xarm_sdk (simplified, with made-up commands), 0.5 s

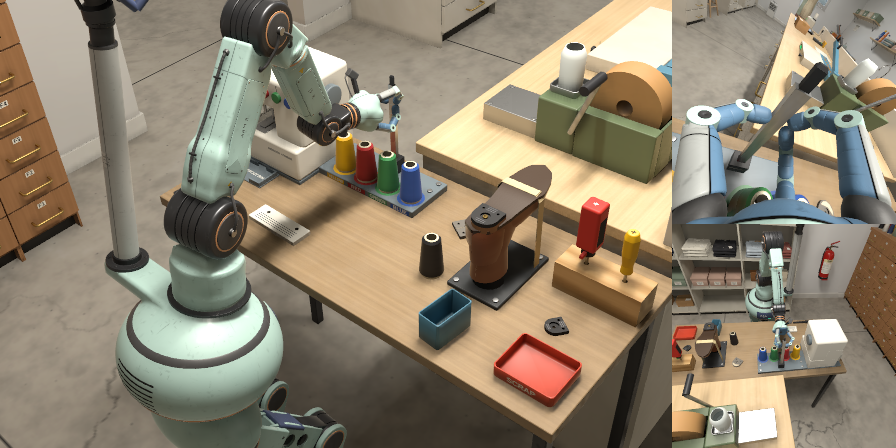R 578 48 1017, 97 -4 -24, -4 -100 2, 15, tips 0 -24 132, 8 8 131, -9 8 130. Base. Camera -687 -1047 2025, 53 56 -63, 68 -73 -7
arm.set_servo_cartesian([577.8, 47.9, 1017.0, 175.6, -76.2, 2.0])
arm.set_gripper_position(93)
arm.move_thumb(0.0, -23.7, 132.1)
arm.move_index(8.1, 8.3, 130.9)
arm.move_middle(-8.9, 8.1, 130.2)
base.move(0.0, 0.0, 0.0)

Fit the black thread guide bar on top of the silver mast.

arm.set_servo_cartesian([510.9, 69.7, 1032.1, 182.1, -66.9, 0.4])
arm.set_gripper_position(324)
arm.move_thumb(0.0, -35.3, 135.6)
arm.move_index(30.4, 17.7, 136.5)
arm.move_middle(-30.2, 17.7, 136.3)
base.move(-0.1, 0.1, 0.0)
